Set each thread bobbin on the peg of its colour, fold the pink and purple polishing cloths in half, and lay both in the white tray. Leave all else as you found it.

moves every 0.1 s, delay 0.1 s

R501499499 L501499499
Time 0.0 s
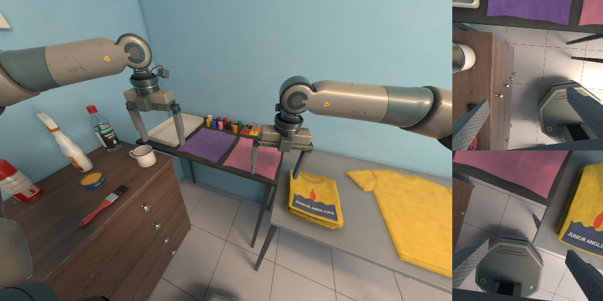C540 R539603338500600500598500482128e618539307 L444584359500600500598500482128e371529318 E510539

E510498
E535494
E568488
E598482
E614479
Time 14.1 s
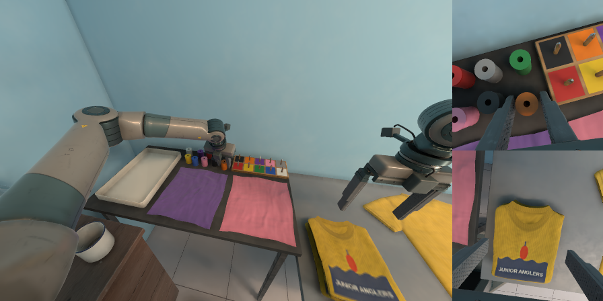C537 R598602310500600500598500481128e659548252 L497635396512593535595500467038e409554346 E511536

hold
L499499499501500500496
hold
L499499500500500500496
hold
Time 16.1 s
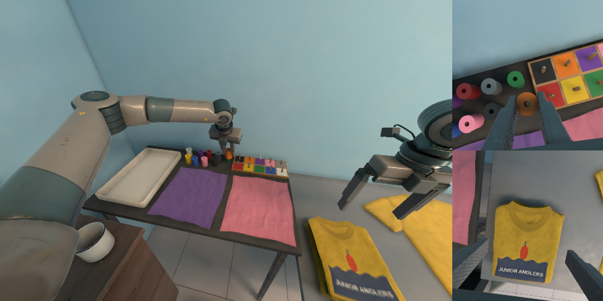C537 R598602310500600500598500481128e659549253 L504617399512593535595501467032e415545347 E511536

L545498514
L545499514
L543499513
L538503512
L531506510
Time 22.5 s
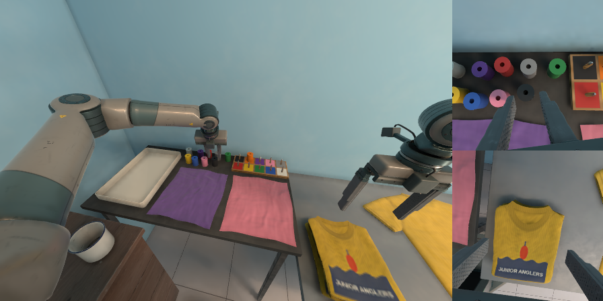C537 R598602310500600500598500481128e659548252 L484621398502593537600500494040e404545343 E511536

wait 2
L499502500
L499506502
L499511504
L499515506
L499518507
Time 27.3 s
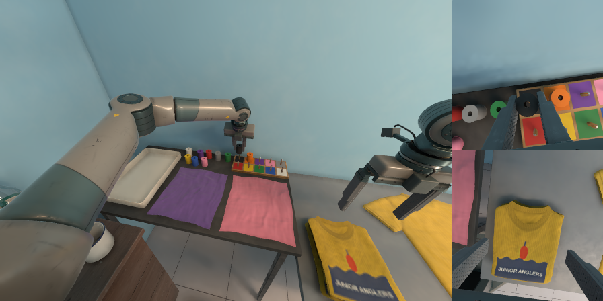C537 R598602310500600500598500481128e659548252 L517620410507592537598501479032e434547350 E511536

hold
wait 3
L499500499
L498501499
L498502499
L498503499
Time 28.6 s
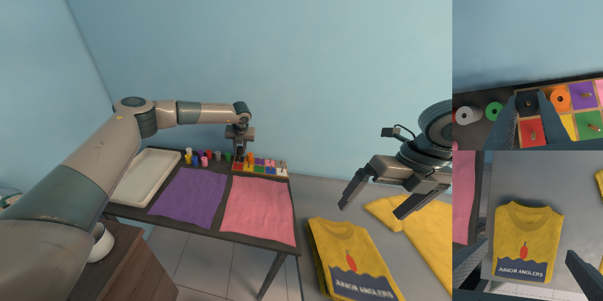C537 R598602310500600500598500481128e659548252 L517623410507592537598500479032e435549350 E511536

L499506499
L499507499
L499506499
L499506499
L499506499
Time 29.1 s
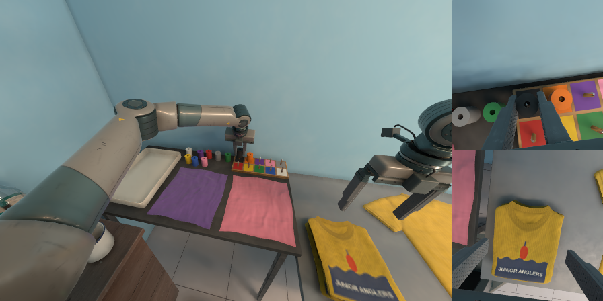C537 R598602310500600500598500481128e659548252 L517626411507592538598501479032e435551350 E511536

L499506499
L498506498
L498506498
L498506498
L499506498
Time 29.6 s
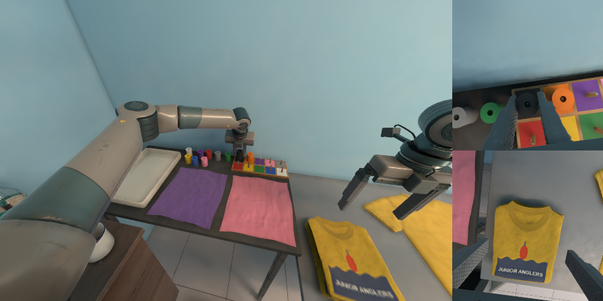C537 R598602310500600500598500481128e659548252 L517629411508592538598500479032e435553350 E511536

L499505498499500500500
hold
hold
hold
hold
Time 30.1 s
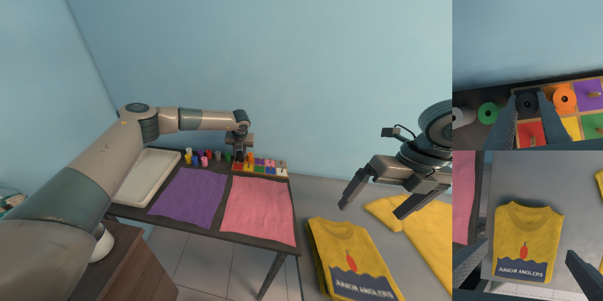C537 R598602310500600500598500481128e659548252 L517631411508593537598500479032e435554351 E511536

L499500498500500500510
L499500498500500500508
hold
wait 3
L499494497
L499488495
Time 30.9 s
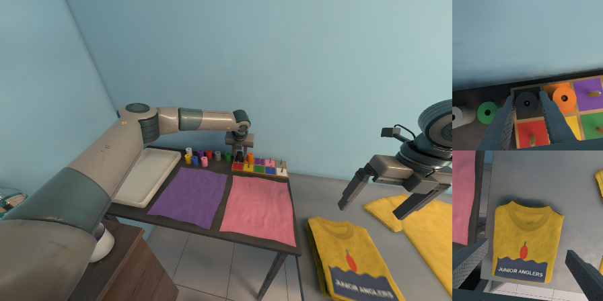C537 R598602310500600500598500481128e659548252 L517631410507593537598500479040e435554351 E511536

L498481492e497486498
L496476490
L492470489
L488467487
L477470488500498500500
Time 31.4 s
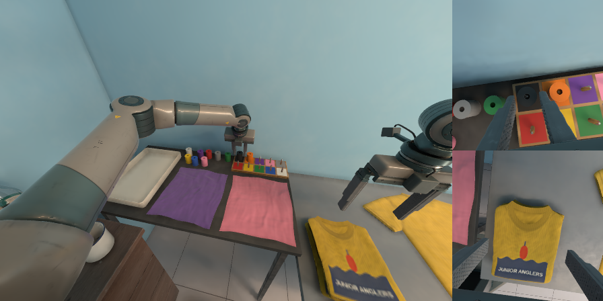C537 R598602310500600500598500481128e659548252 L516623407507592537598500479040e433549350 E511536

L468477488500494500500
L461486490500489500500
L459493491499485500500
L459497492499483500500
L459498492500481500500
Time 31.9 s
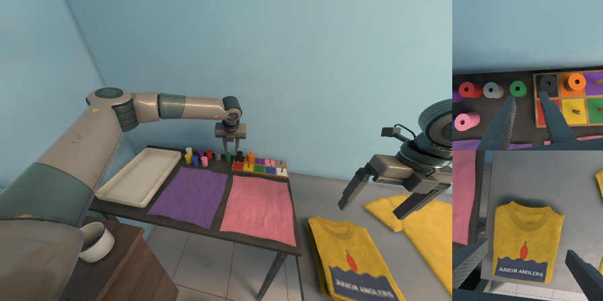C537 R598602310500600500598500481128e659548252 L504616404503592538600500491040e423543348 E511536

L460499492500481500500
L459499492500481500500
L460500493500481500500
L460500494500480500500
L460500494500480500500
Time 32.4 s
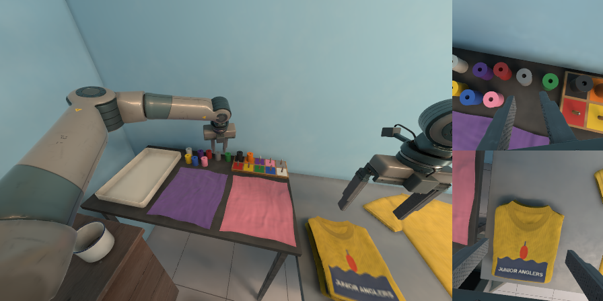C537 R598602310500600500598500481128e659548252 L489616401494592538599500516040e414542346 E511536

L460500494499480500500
L459499495499481500500
L460500495500481500500
L462500496500483500500e484498494
L464501497500485500500
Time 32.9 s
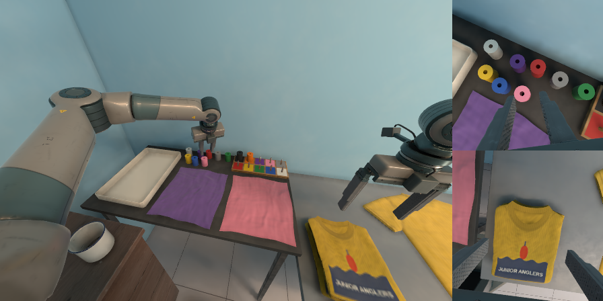C537 R598602310500600500598500481128e659548252 L473616399485593534591500541040e406542344 E511536

L469506498500490500500
L473512498
L479515498
L483514498
hold
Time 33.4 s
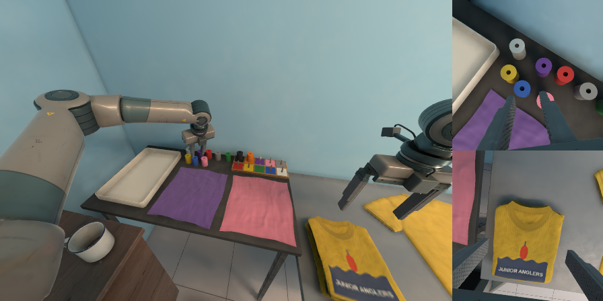C537 R598602310500600500598500481128e659548252 L463620399481593532586500551040e400543341 E511536

L494504499
hold
hold
hold
L502500499500499500503
L506499499500498500500
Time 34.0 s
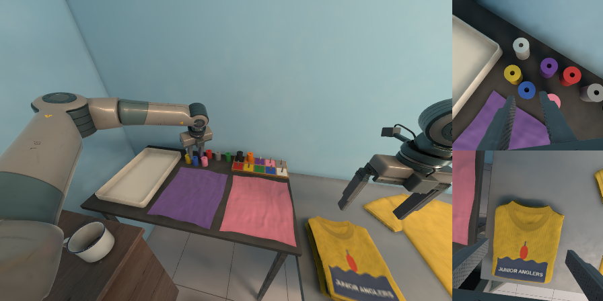C537 R598602310500600500598500481128e659548252 L461622399481593532586500551040e398544341 E511536

L511499499500496500500
L514499499500495500500
L517500498500494500500
L519500498500493500500
L519500499500492500500
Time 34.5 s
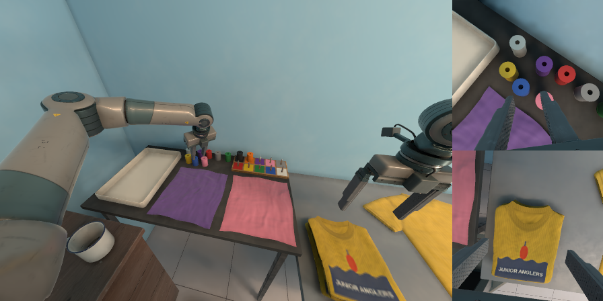C537 R598602310500600500598500481128e659548252 L465622399479593531583500555043e402544343 E511536

L518500499500492500500
L515503500500493500500
L512507500500495500500
L508513501
L504517503
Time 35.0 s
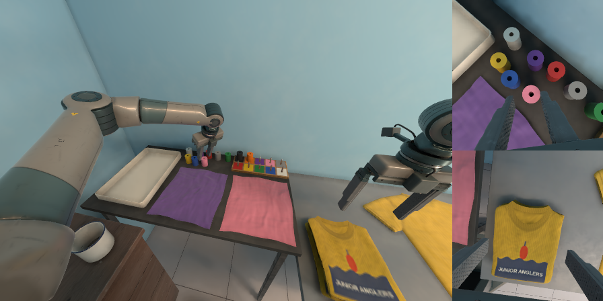C537 R598602310500600500598500481128e659548252 L471623399476593529578500563043e411545345 E511536

L500520504
L498521505
L495520505
L494517505
L493514504
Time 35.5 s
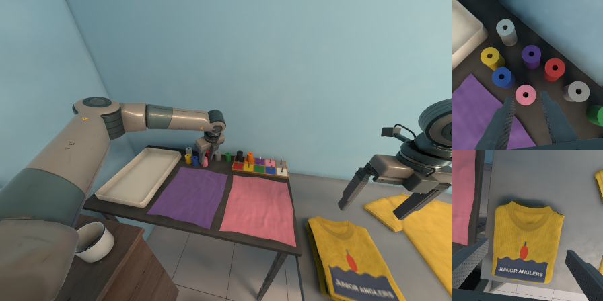C537 R598602310500600500598500481128e659548252 L472630401476593528577500564043e413549347 E511536

L494510503
L495506502
hold
hold
hold
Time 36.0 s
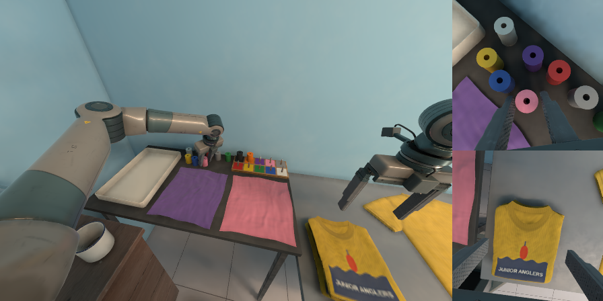C537 R598602310500600500598500481128e659548252 L470634402476593529577500564043e412551347 E511536

L499499499500500500496
hold
L499499499500500500496
hold
L499499499500500500496
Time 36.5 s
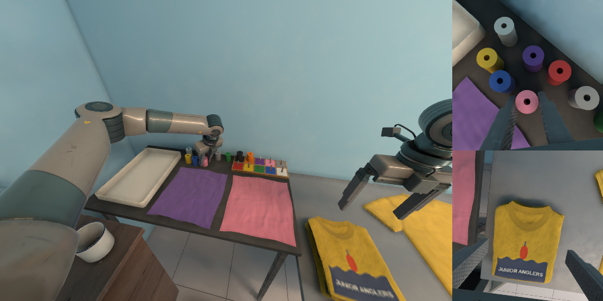C537 R598602310500600500598500481128e659548252 L470635402476593529577500564035e412552347 E511536

hold
L499499499500500500496
hold
L499499499500500500496
hold
L500499499501500500505
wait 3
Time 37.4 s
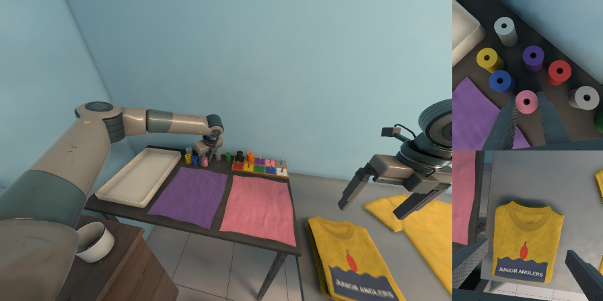C537 R598602310500600500598500481128e659548252 L470635402476593529577500564032e412551347 E511536

L499495499
L499490499
L499483499
L499477499
L499472499
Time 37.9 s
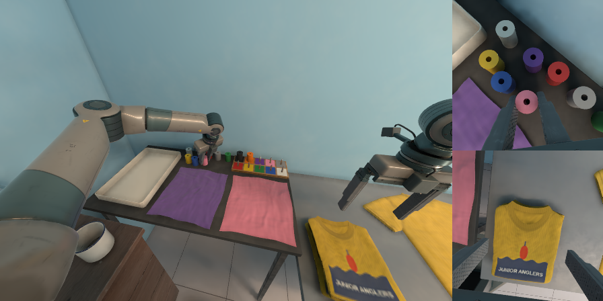C537 R598602310500600500598500481128e659548252 L470632402476592529577500564032e412550347 E511536

L500469499
L506465500500503500500e504480498
L513463500500507500500
L524470500500511500500
L534480499500514500500
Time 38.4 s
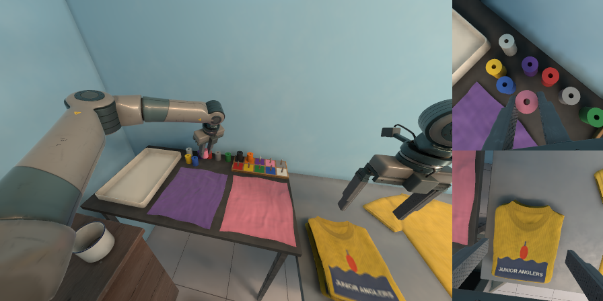C537 R598602310500600500598500481128e659549252 L473620402477592530580500561032e412544346 E511536

L541491499500516500500
L546496500500516500500
L549498500500516500500
L552498499500516500500
L554499498500517499500
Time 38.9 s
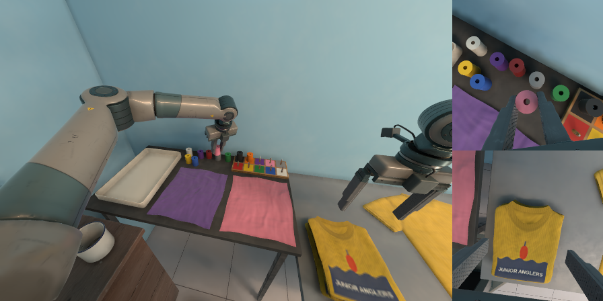C537 R598602310500600500598500481128e659549252 L489616402483593534590501543032e421542347 E511536

L556499499500517499500
L557499499501517499500
L559499499501516500500
L559499498501516500500
L559499498500516500500
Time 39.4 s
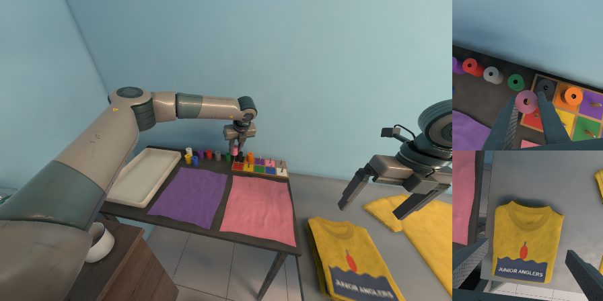C537 R598602310500600500598500481128e659549252 L512616402491593537598501522032e436543349 E511536

L558499498500516500500
L557499499500517499500
L556499499501517499500
L554498499501517499500
L550498498501516500500
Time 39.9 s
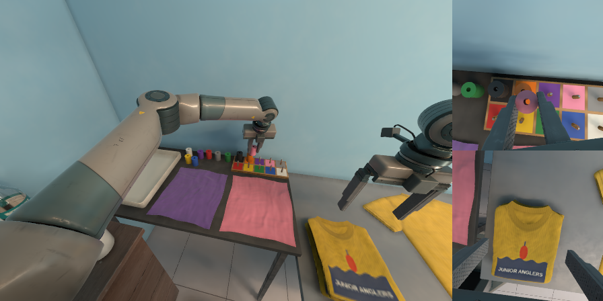C537 R598602310500600500598500481128e658548252 L534616402499593537600501500032e453545349 E511536

L545499498501515500500
L539499498501513500500
L532500498501511499500
L525504498500508499500
L520509499
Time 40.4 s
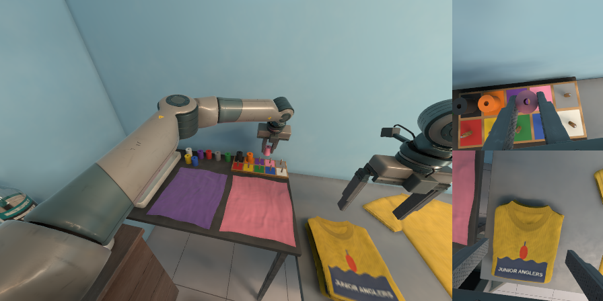C537 R597602310500600500598500481128e658548253 L551617402506592538598501482032e466547347 E511536

L514512499
L510512499
L506508499
hold
hold
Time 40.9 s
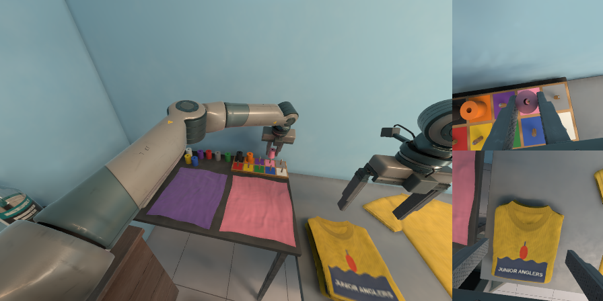C537 R597602310500600500598500481128e658548253 L556621402508593537598500479032e471550346 E511536

hold
L499499499
L499500499
L499501499
L498502498
L498502498
L498503499
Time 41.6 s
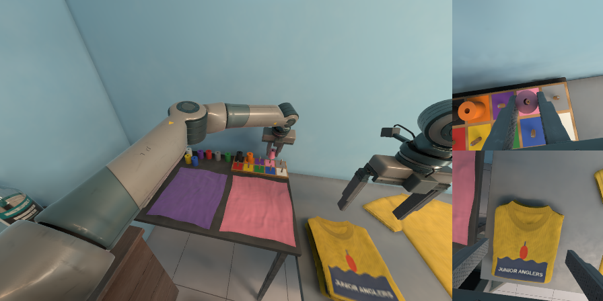C537 R597602310500600500598500481128e658548253 L557622402508593537598500479032e472551346 E511536

L499504499
L499505499
L499506499
L499506499
L498506499
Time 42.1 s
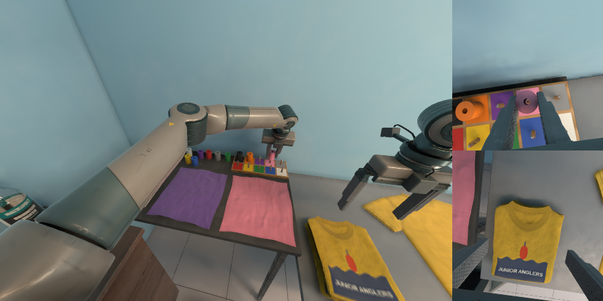C537 R597602310500600500598500481128e658548253 L556624402508593537598500479032e472552346 E511536

L498506499
L498506499
L499506499
L499506499
L499506499
